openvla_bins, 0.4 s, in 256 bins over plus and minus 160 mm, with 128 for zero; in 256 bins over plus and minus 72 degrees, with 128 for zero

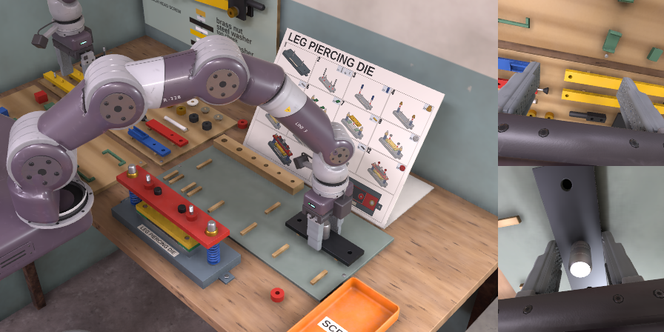R 152 139 1316, 0 80 60, 71 -42 56, 50. L -402 -210 1549, 1 79 62, -71 -43 56, 94. Base. Camera 934, 0 -79 -61

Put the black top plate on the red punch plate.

112 96 107 128 128 128 107 128 128 128 128 128 128 255 128 128 128
